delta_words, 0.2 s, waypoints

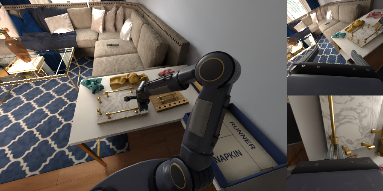R -22 603 444, -12 96 24, -24 -26 93, 9. L -551 299 158, 12 42 90, 88 38 -29, 110. Base. Head -19 47. Camera 669, 0 74 68, 100 0 0

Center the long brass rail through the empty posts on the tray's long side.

R left 4 near 1 tipaway 0 close 9 L right 1 tipaway 0 B500500500
